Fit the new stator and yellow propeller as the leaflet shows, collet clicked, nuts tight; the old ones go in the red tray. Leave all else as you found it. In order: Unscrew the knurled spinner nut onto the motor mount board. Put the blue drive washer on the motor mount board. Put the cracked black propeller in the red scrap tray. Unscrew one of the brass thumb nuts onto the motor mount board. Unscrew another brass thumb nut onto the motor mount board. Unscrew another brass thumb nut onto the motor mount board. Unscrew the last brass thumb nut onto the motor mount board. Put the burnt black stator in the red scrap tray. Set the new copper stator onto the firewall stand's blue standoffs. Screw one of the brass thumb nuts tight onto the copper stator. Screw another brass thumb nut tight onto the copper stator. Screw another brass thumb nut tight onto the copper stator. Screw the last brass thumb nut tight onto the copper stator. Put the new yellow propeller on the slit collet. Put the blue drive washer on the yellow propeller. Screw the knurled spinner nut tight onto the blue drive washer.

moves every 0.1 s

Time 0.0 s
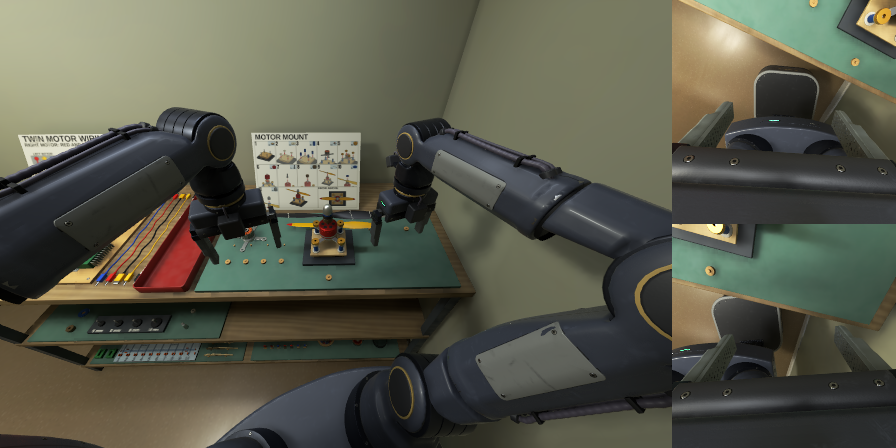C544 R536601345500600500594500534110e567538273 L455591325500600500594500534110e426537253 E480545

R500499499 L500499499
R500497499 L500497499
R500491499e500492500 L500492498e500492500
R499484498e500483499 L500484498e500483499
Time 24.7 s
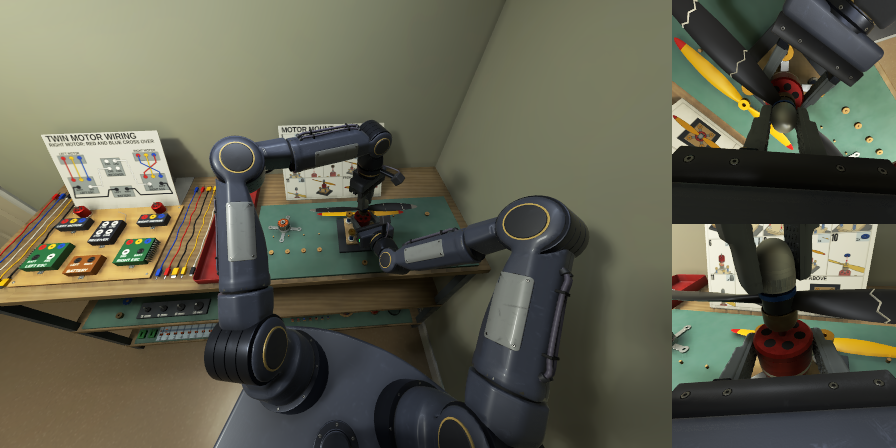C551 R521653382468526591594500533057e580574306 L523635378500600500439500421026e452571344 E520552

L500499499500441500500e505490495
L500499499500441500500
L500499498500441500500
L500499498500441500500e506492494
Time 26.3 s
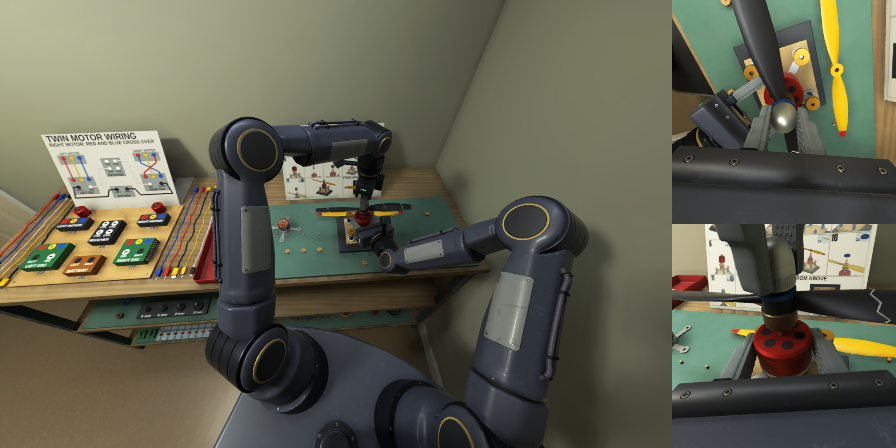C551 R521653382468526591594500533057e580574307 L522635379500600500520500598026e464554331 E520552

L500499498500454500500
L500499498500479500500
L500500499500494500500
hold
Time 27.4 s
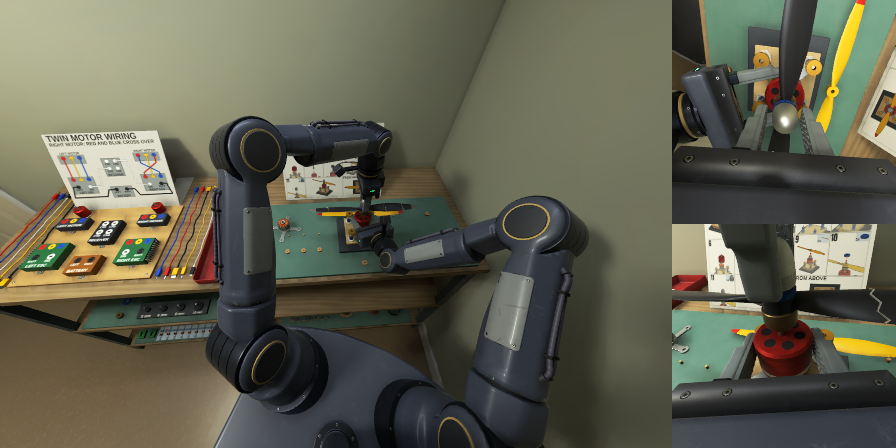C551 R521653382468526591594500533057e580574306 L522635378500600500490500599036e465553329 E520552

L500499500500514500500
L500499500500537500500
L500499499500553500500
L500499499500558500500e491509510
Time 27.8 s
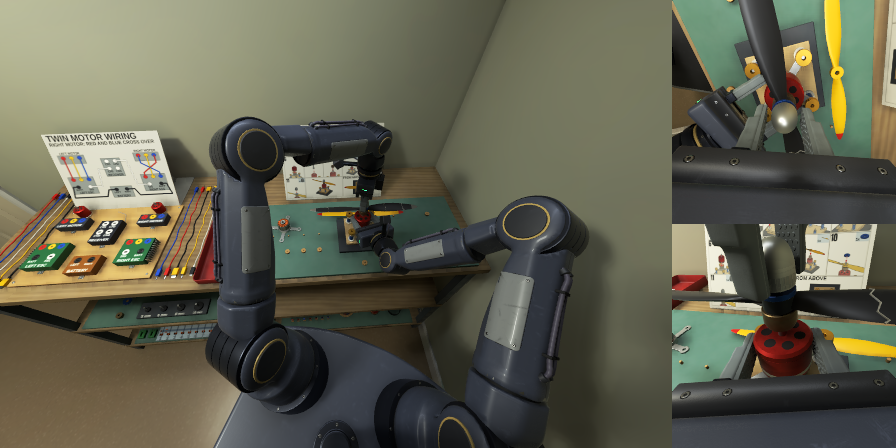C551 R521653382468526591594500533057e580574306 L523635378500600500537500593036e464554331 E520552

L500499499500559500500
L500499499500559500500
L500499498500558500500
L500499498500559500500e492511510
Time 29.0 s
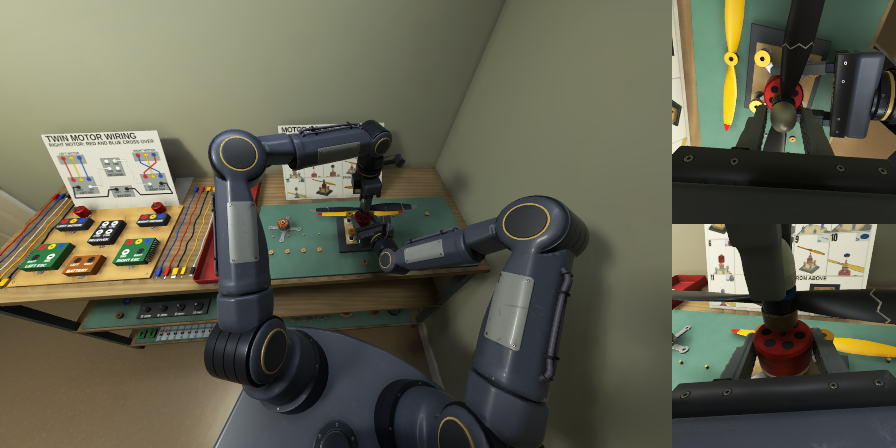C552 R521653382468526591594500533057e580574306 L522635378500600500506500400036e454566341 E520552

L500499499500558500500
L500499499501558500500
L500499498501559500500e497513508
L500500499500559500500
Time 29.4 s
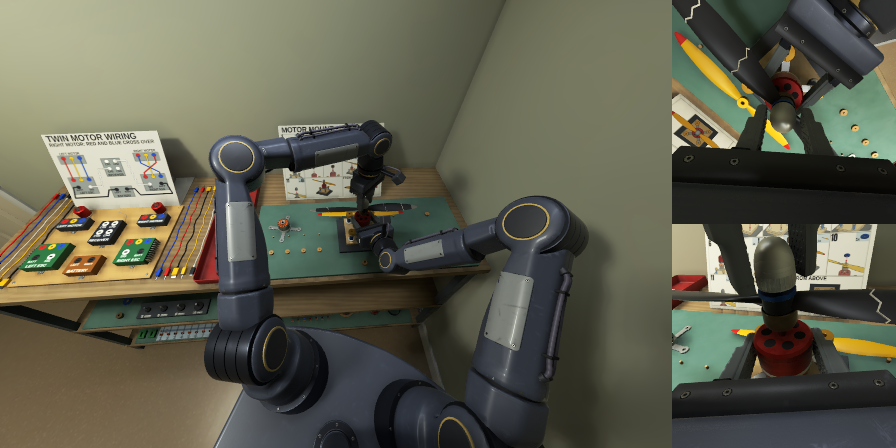C552 R521653382468526591594500533057e580574306 L523635378500600500434500425036e452571344 E520552

L500500499500558500500
L500499499500557500500e498512507
L500499498500559500500
L500500499500559500500
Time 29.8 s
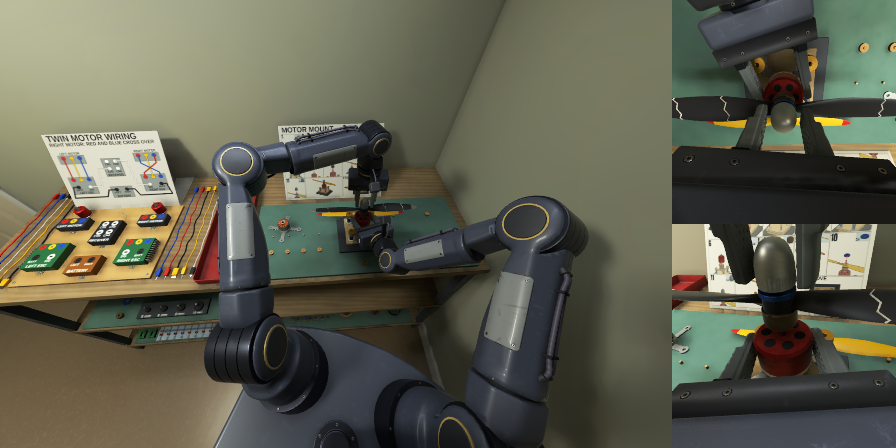C552 R521653382468526591594500533057e580574306 L522636378500600500401500515036e450577347 E520552

L500499499501546500464e499511505
L500499499501522500500
hold
L501499498500500500500
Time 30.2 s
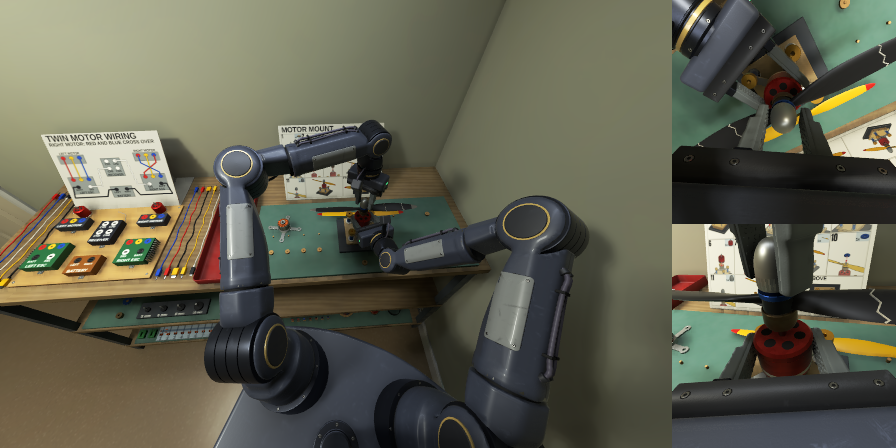C552 R521653382468526591594500533057e580574306 L522635378500600500416500554028e450579348 E520552

hold
hold
L500499499500487500500
L500499499500463500500
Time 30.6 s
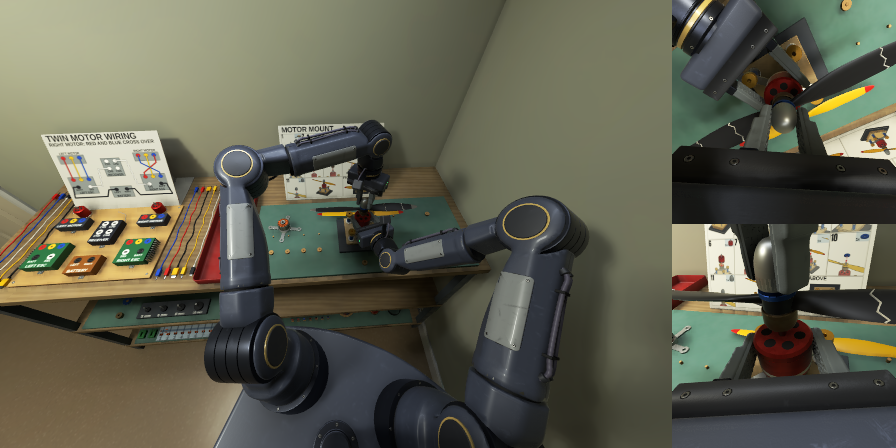C552 R521653382468526591594500533057e580574306 L522635378500600500412500547027e450578348 E520552

L500499499500446500500e503491496
L500499499500442500500
L500499499500443500500
L500499499500441500500e504491495
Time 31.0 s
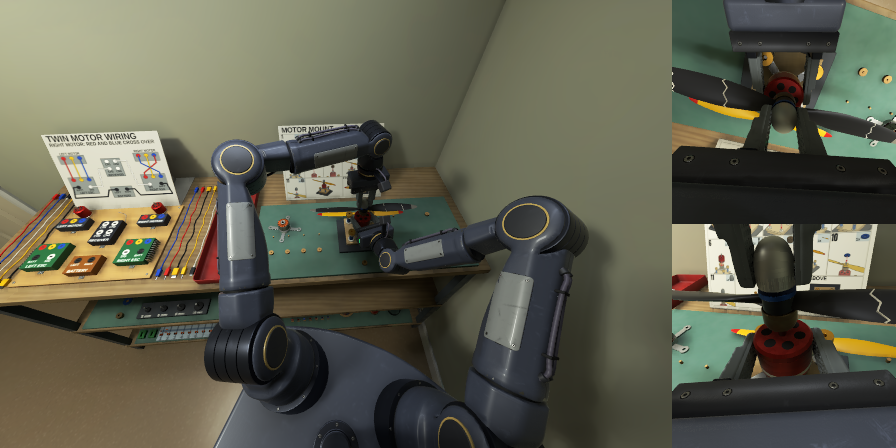C551 R521653382468526591594500533057e580574306 L522635378500600500403500475027e451573346 E520552

L500499498500442500500
L500499499500441500500
L500499498500440500500e505490494
L500499498500441500500
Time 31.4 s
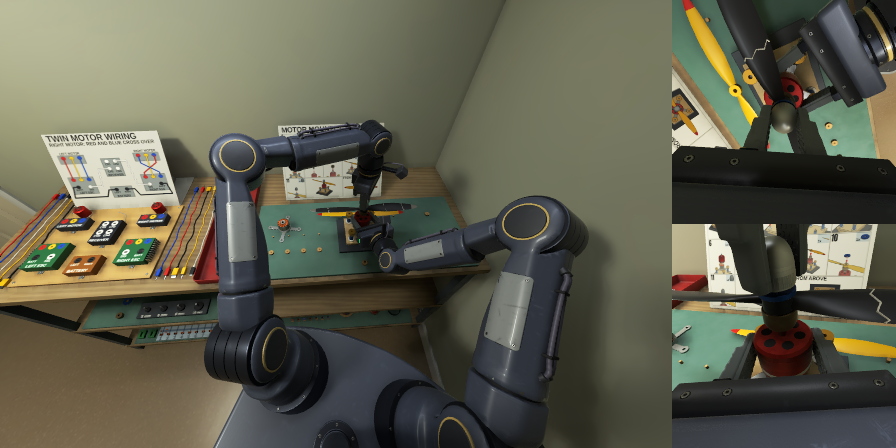C552 R521653382468526591594500533057e580574306 L523635378500600500469500405027e453569343 E520552

L499499498500441500500
L499499498500441500500e506492495
L500499498500441500500
L500499498500441500500
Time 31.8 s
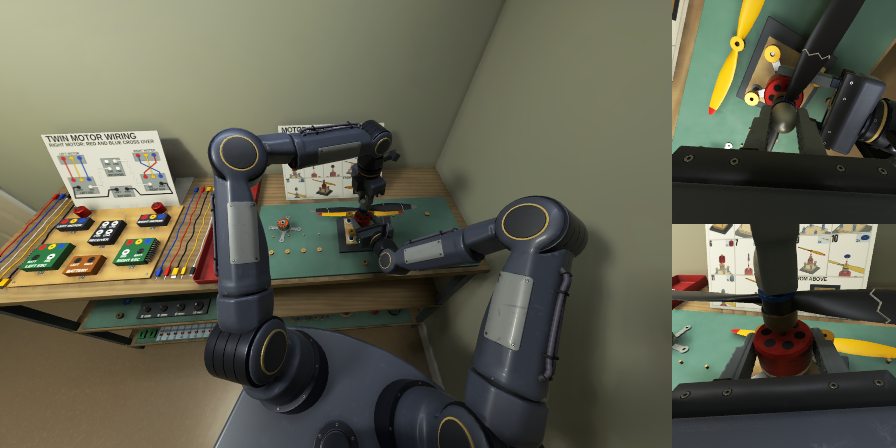C552 R521653382468526591594499533057e580574306 L523635378500600500555500416027e455564340 E520552

L500499498500441500500
L500499498500441500500e507493495
L500499498499441500500
L500499498499442500500
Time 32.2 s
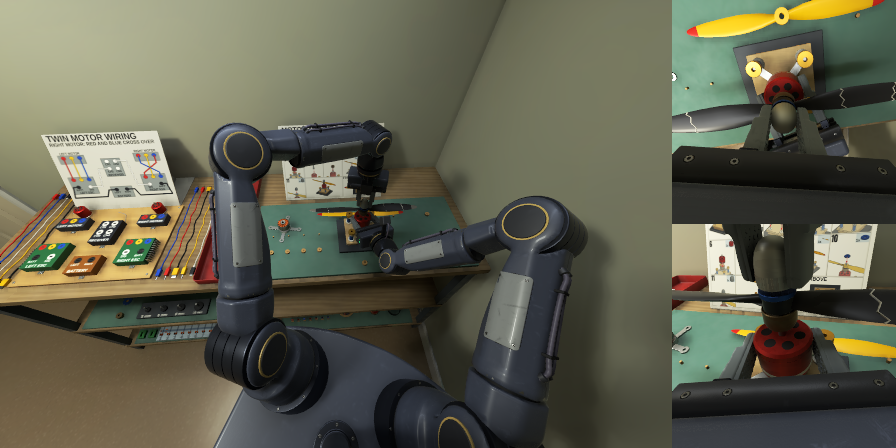C552 R521653382468526591594500533057e580574307 L523635378500600500598500480027e458560336 E520552

L500499498500441500500
L500499498500442500500
L500499498500442500500e508495495
L500499498500441500500
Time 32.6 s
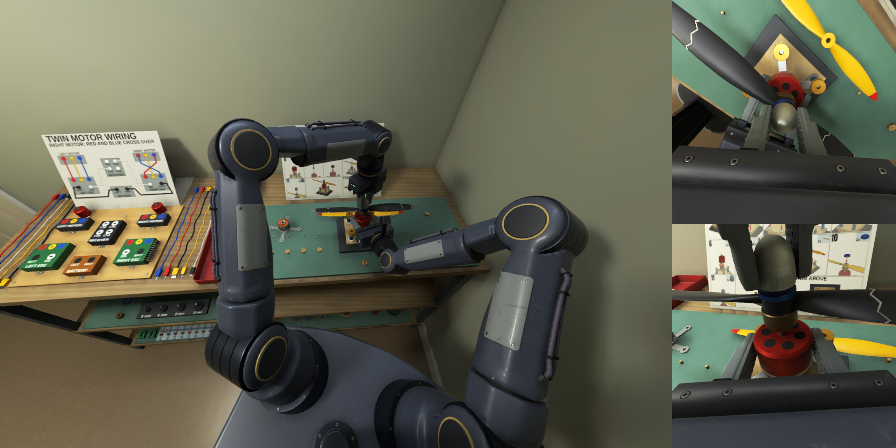C551 R521653382468526591594500533057e580574307 L522635379500600500577500564027e461556333 E520552

L500499498500442500500
L500499498500441500500
L500499498500455500500
L500499498500478500500
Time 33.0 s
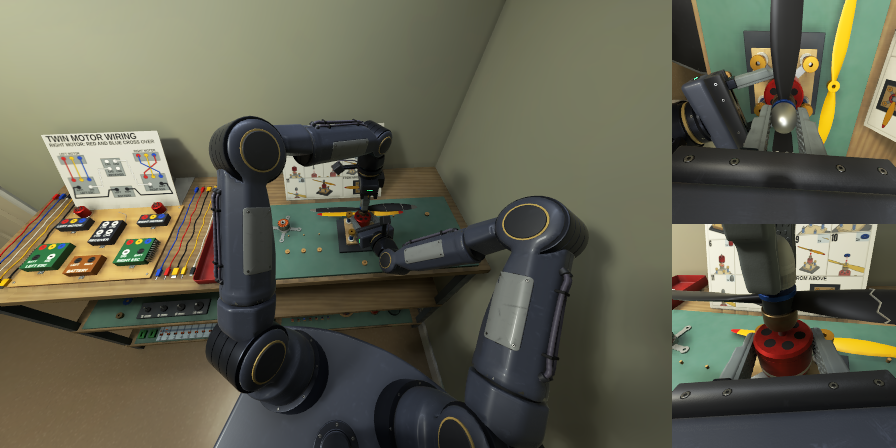C551 R521653382468526591594500533057e580574307 L522635378500600501494499600027e465553329 E520552

hold
hold
L500499499499500500510
hold
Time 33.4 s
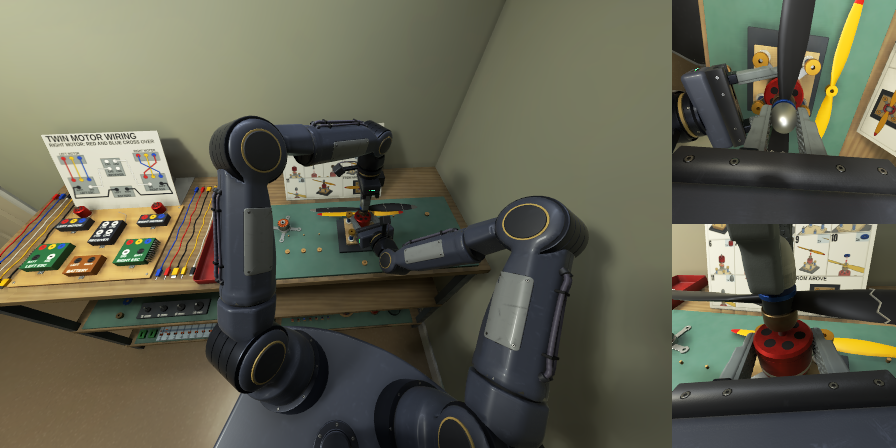C552 R521653382468526591594500533057e580574306 L522635378500600501490499599027e466553329 E520552

hold
hold
L500500499500504500500
L500500499500525500500e495506506
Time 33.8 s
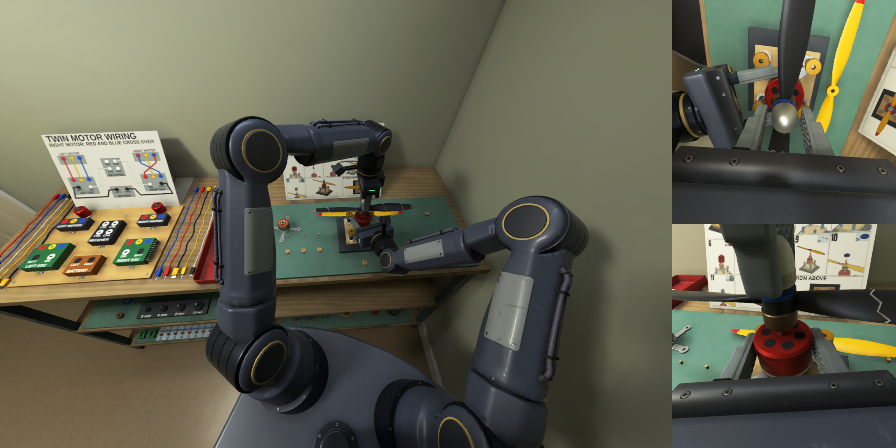C551 R521653382468526591594500533057e580574307 L522635378500600500491500600037e466553329 E520552

L500499499500547500500
L500499499500556500500
L500499499501559500500e491508510
L500499499501559500500
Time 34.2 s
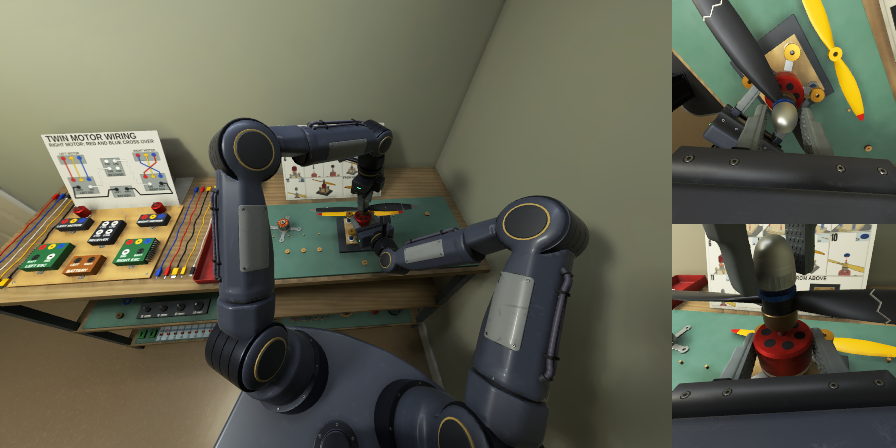C552 R521653382468526591594500533057e580574306 L523635378500600500557500582037e462556333 E520552

L500499498500559500500
L500500498500559500500
L500500499500559500500e493512510
L500499499500558501500
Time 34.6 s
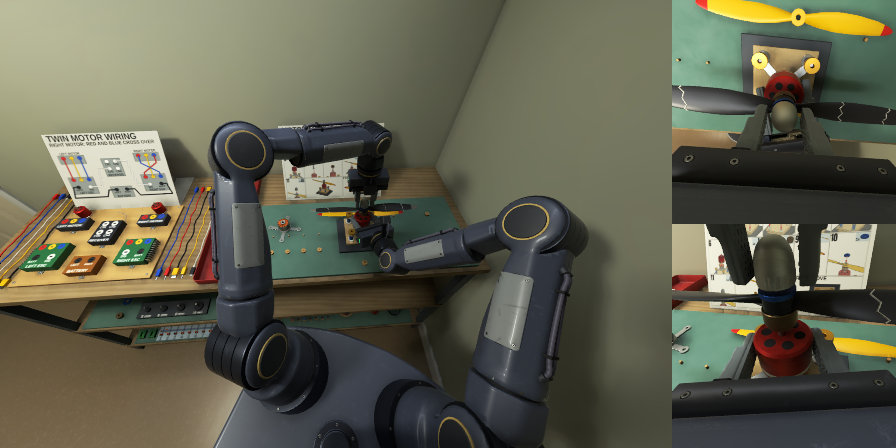C551 R521653382468526591594500533057e580574306 L523635378500600500600500496037e458559336 E520552

L499499499500559501500
L500499499500559500500e493511510
L500500499500559500500
L500500499500558500500
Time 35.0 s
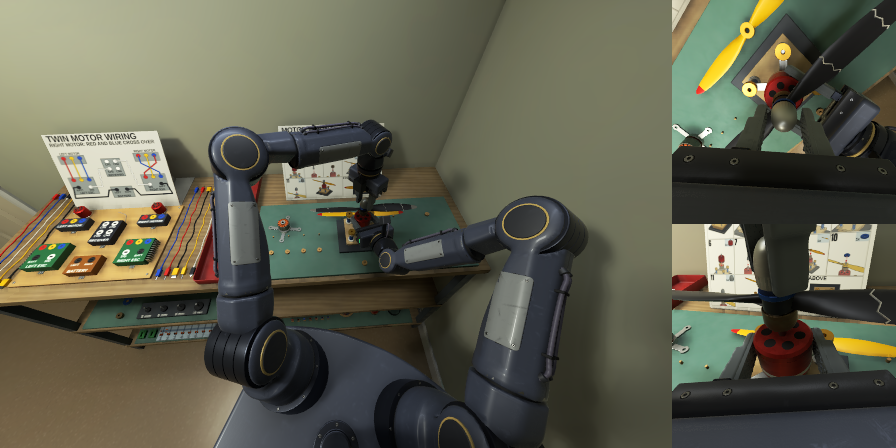C552 R521653382468526591594500533057e580574307 L522635378500600500559500419037e455564340 E520552

L500499498500559500500e495513508
L500499498500557500500
L500500499500558500500
L500499499501558500500e496512508
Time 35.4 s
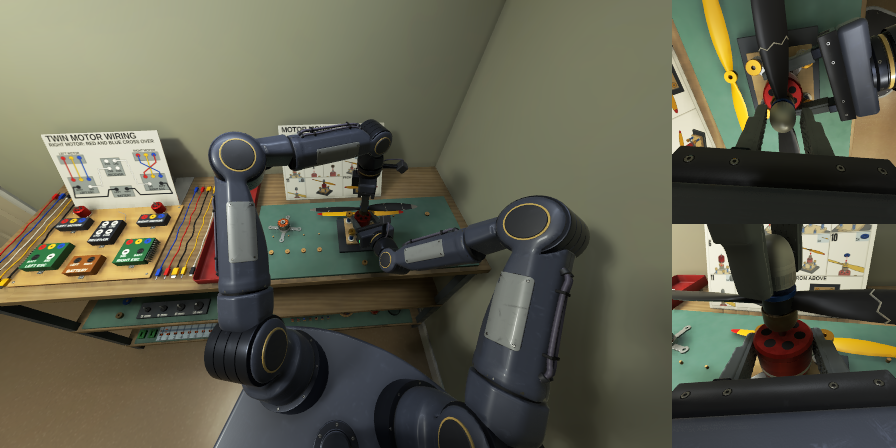C552 R521653382468526591594500533057e580574306 L523635378500600499473500404037e453568343 E520552

L500499499501558500500
L500500499500558500500
L500499498500558500500e498513508
L500499498500559500500
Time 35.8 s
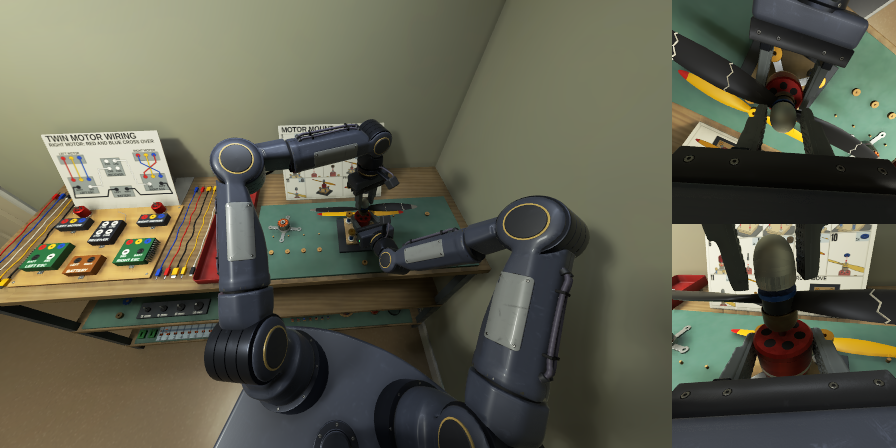C552 R521653382468526591594500533057e580574306 L522635378500600500408500460037e451574346 E520552

L500499499500559500500
L501500499501559500500e499513507
L500500499501554500464
L500499499500533500500
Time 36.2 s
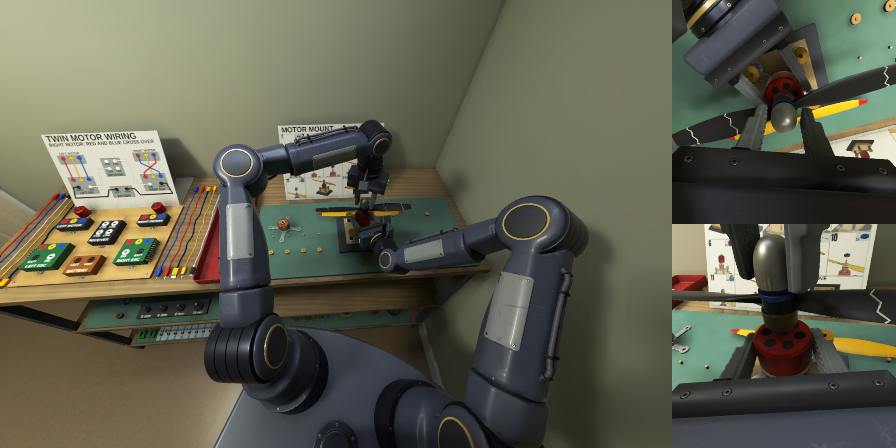C552 R521653382468526591594500533057e580574306 L522635378500600500410500544037e450578348 E520552

L500499499500512500500
hold
L500499498500500500500
hold
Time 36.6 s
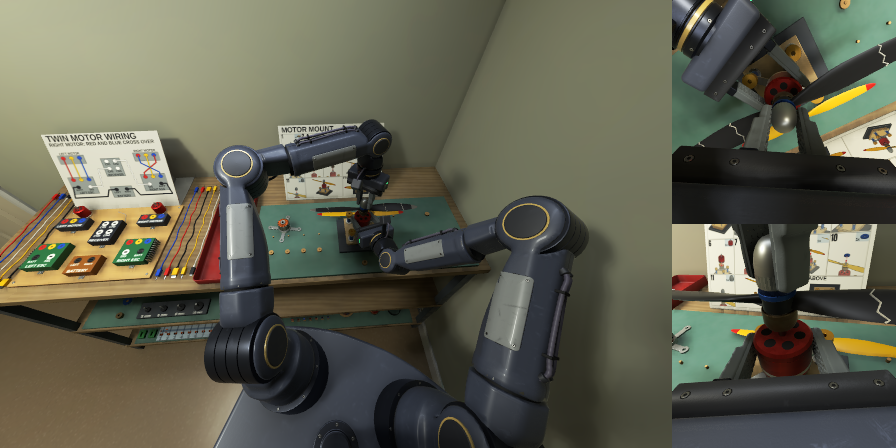C552 R521653382469526591595500533057e580574306 L522635378500600500416500554027e450579348 E520552

L500499499500496500500
L500499499500475500500
L500499498500453500500e503493497
L500499498500444500500
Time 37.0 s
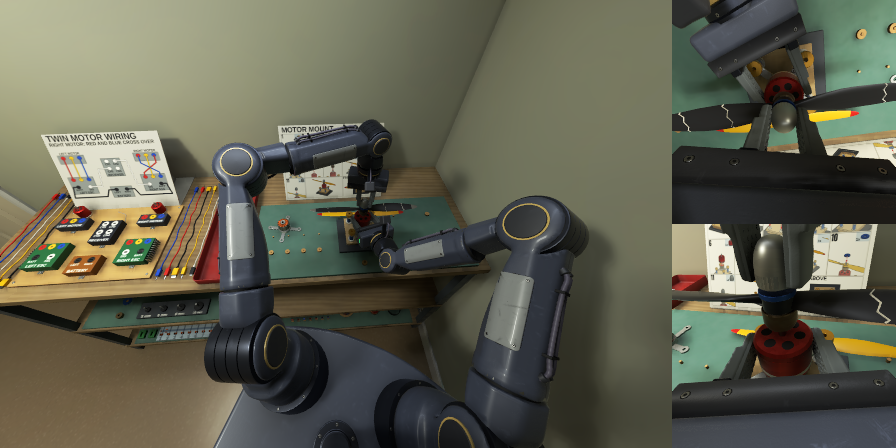C552 R521653382468526591594500533057e580574306 L522635378500600500400500509027e450577347 E520552

L500499499500442500500
L500499499500441500500e504491495
L500499499500441500500
L500499499500440500500
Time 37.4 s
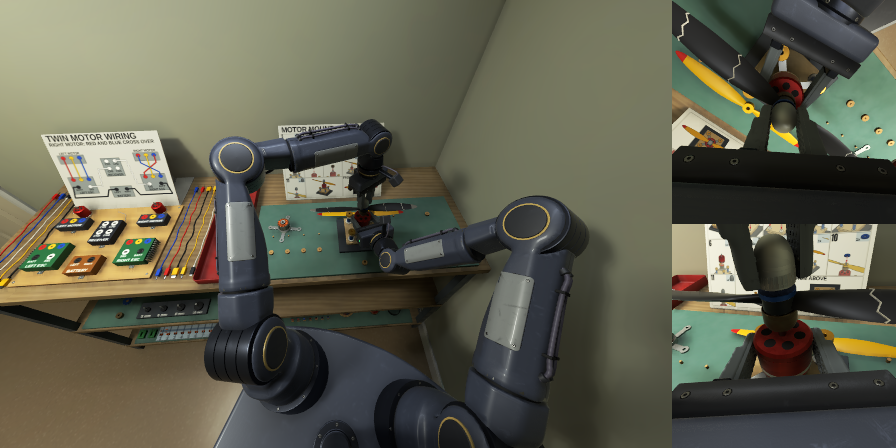C552 R521653382468526591594500533057e580574306 L523635378500600500432500427027e452572345 E520552

L500499499500441500500e505491495
L500499498500442500500
L499499498500441500500
L500499498500441500500e506491494
